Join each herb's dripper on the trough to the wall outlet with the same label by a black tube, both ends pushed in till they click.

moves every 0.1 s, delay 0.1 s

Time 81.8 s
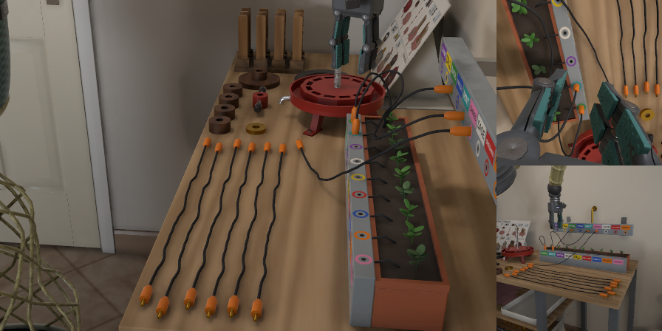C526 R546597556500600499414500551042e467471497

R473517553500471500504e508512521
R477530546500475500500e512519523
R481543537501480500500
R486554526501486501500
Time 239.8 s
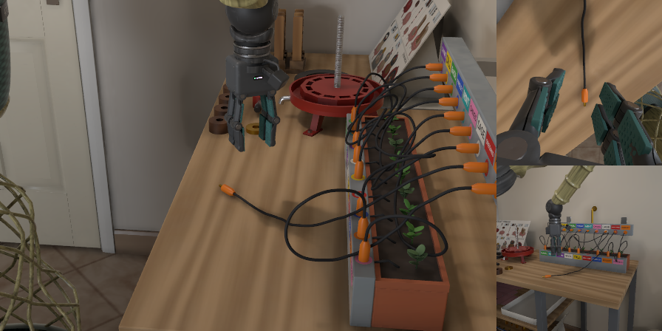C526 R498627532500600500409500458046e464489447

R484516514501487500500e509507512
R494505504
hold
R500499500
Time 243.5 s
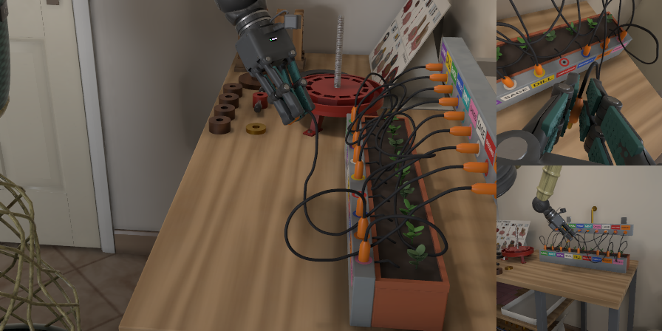C526 R521604515546570445423500436013e461466484

R540474472473500477500e509509561
R538483475474499478500e515522559
R531507482477497481500e524540554
R523531489482496484500e532557547
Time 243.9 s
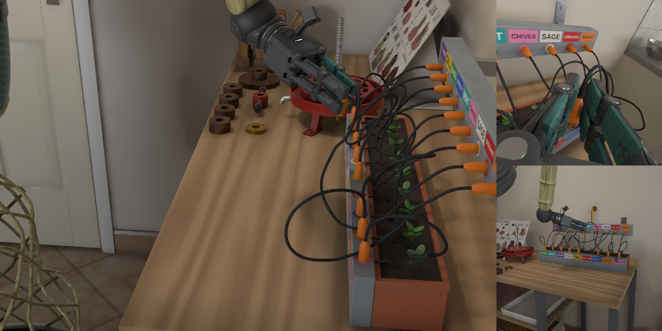C526 R538596503562528426423500436013e464468508

R515549495487495488500e533566538
R508555499491494492500e529566529
R503551501494495494500e522559521
R502540501496496496500e516548513
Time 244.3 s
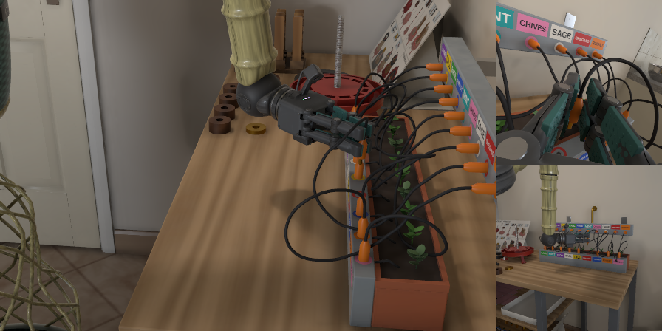C526 R543616501569504428428500431013e477494524

R501523501498498498500
hold
hold
hold
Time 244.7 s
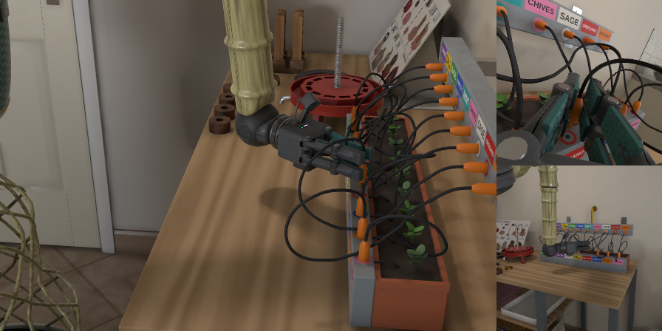C526 R544624501571500430430500429013e482506528

hold
R500505501499500500500
R499509501499499500500
R499509501
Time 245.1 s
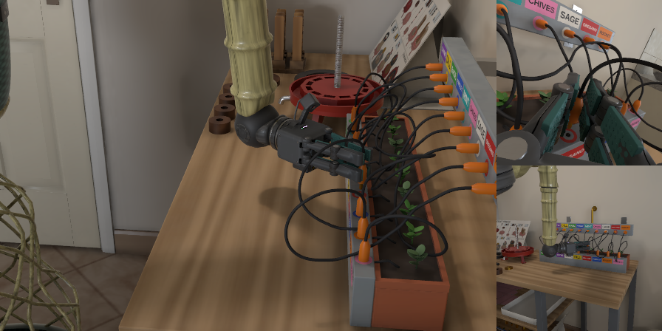C526 R544625501571500430430500429013e482507528

R499507500
R499506500
R500507500
hold
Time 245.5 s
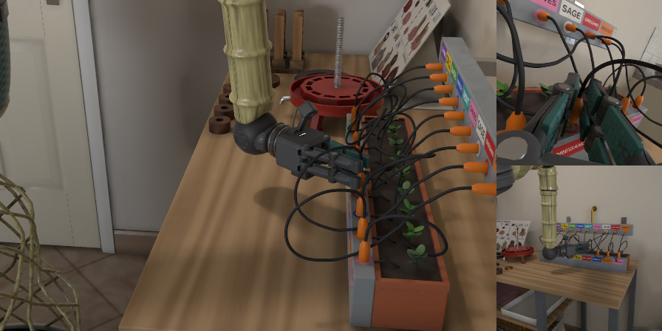C526 R543628501571499430430500429013e482510529

hold
hold
hold
R501508501
R501512501e503509498
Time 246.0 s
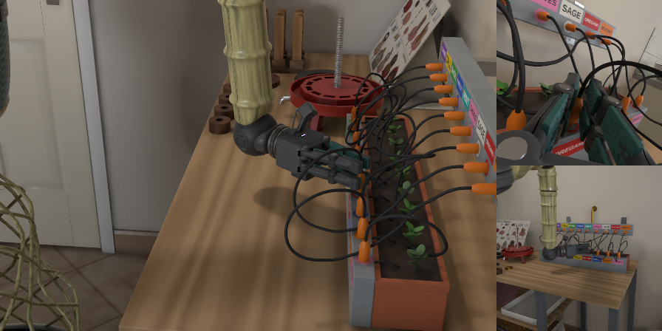C526 R543628501571499430430500429013e483511530

R501516500e504513498
R501519500e504514498
R501521500e504513498
R501521500e503510497
